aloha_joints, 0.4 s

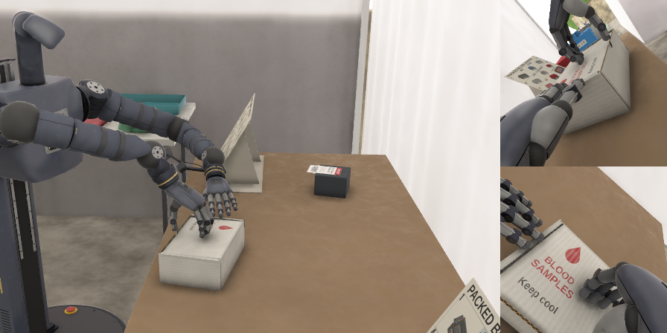R joints 110 28 -123 91 82 -43 52, 617 -103 877, -8 -2 -100, 95 31 -8, 59, tips 15 10 125, 21 83 125, 4 84 125, -13 84 122, -28 87 109. L joints 56 44 -67 92 91 -32 -29, 594 91 811, 20 -32 -92, -49 78 -38, 29, tips 56 -104 74, 27 -143 97, 5 -154 102, -18 -145 97, -40 -123 85. Torso joints 601. Base. Camera 1279 -1286 1516, -36 87 -33, 92 39 1
[0.971, 0.776, -1.175, 1.611, 1.580, -0.558, -0.499, 0.30, 0.056, -0.104, 0.074, 0.027, -0.143, 0.097, 0.005, -0.154, 0.102, -0.018, -0.145, 0.097, -0.040, -0.123, 0.085, 1.920, 0.494, -2.154, 1.588, 1.429, -0.754, 0.903, 0.61, 0.015, 0.010, 0.125, 0.021, 0.083, 0.125, 0.004, 0.084, 0.125, -0.013, 0.084, 0.122, -0.028, 0.087, 0.109, 0.601, 0.000, 0.000, 0.000]

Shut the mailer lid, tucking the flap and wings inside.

[0.969, 0.775, -1.173, 1.610, 1.579, -0.558, -0.501, 0.24, 0.056, -0.104, 0.075, 0.026, -0.139, 0.102, 0.007, -0.145, 0.111, -0.018, -0.144, 0.097, -0.040, -0.123, 0.085, 1.920, 0.494, -2.154, 1.588, 1.428, -0.754, 0.903, 0.64, 0.015, 0.009, 0.125, 0.021, 0.086, 0.125, 0.004, 0.084, 0.126, -0.013, 0.085, 0.122, -0.027, 0.087, 0.109, 0.600, 0.000, 0.000, 0.000]
